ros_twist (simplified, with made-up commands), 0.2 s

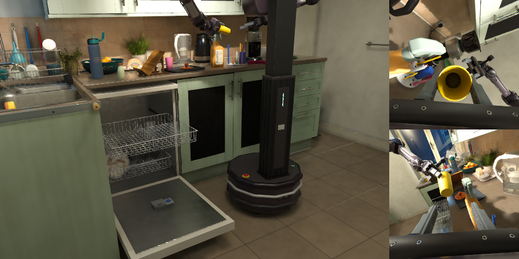R 476 -75 1199, -6 98 -21, 97 1 -23, 64. L 433 133 1190, 50 -85 -16, -31 -35 88, 55. Base. Camera -1645 1081 1219, 89 -31 -33, -34 -94 -3

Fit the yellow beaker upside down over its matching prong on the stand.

right_twist: {linear: {x: -0.012, y: 0.020, z: 0.063}, angular: {x: 0.67, y: 0.07, z: -0.04}}
right_gripper: {position: 0.064}
left_twist: {linear: {x: 0.049, y: -0.166, z: 0.081}, angular: {x: -0.64, y: -0.07, z: -0.01}}
left_gripper: {position: 0.051}
cmd_vel: {linear: {x: 0.000, y: 0.000}, angular: {z: 0.00}}
